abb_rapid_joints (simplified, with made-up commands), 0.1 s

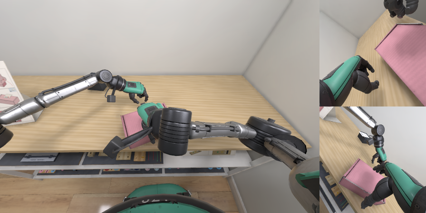R joints 54 28 -68 144 20 -104 65, 328 23 154, 15 6 -99, 93 34 16, 96, tips 15 -12 123, 21 105 124, 4 106 126, -13 107 122, -28 101 104. L joints 73 43 -77 89 100 -48 -49, 539 59 71, 16 -12 -98, -15 98 -15, 17, tips 15 -25 124, 15 -69 126, 6 -43 74, -10 -40 66, -22 -39 60. Torso joints 283. Base. Head -4 43. Camera 119 -6 486, 67 -6 -74, -8 -100 1
T_ROB_R: MoveAbsJ [54.4,27.6,-68.0,143.6,19.9,-104.1,65.1], v10, fine, tool0;
T_ROB_R: g_MoveTo 96.0;
T_ROB_R: Set_thumb [15.0,-12.5,122.9];
T_ROB_R: Set_index [20.8,105.0,124.4];
T_ROB_R: Set_middle [3.8,106.2,125.6];
T_ROB_R: Set_ring [-12.6,106.9,122.0];
T_ROB_R: Set_little [-27.5,101.3,103.9];
T_ROB_L: MoveAbsJ [72.6,42.9,-76.7,89.3,100.1,-47.9,-49.2], v10, fine, tool0;
T_ROB_L: g_MoveTo 16.5;
T_ROB_L: Set_thumb [15.1,-24.7,124.1];
T_ROB_L: Set_index [15.0,-69.0,125.7];
T_ROB_L: Set_middle [6.3,-43.4,73.9];
T_ROB_L: Set_ring [-10.1,-40.0,65.9];
T_ROB_L: Set_little [-21.5,-38.6,59.8];
Set_torso [283.0];
Set_base [0.0,0.0,0.0];
Set_head [-4.4,43.2];

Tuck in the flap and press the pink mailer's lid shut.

T_ROB_R: MoveAbsJ [52.9,31.1,-69.5,141.8,16.6,-97.4,64.0], v150, fine, tool0;
T_ROB_R: g_MoveTo 95.9;
T_ROB_R: Set_thumb [15.0,-12.5,123.2];
T_ROB_R: Set_index [20.7,105.8,124.5];
T_ROB_R: Set_middle [4.2,106.2,125.5];
T_ROB_R: Set_ring [-12.6,106.2,122.0];
T_ROB_R: Set_little [-28.3,104.2,102.0];
T_ROB_L: MoveAbsJ [74.0,45.5,-75.3,92.1,100.4,-49.2,-46.5], v150, fine, tool0;
T_ROB_L: g_MoveTo 21.9;
T_ROB_L: Set_thumb [15.1,-20.7,125.1];
T_ROB_L: Set_index [15.0,-72.0,125.7];
T_ROB_L: Set_middle [6.2,-43.8,73.2];
T_ROB_L: Set_ring [-10.2,-39.9,66.0];
T_ROB_L: Set_little [-20.8,-38.8,59.3];
Set_head [-4.3,43.1];
